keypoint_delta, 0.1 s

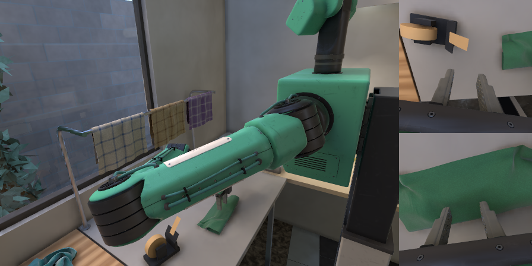R 71 672 863, 1 100 0, 54 -1 84, 43. L -90 528 684, 1 100 0, 76 -1 65, 35. Base. Camera 730, -2 34 94, 100 5 0

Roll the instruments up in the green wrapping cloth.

R500507500501501501501500501 L500500500 B500500500
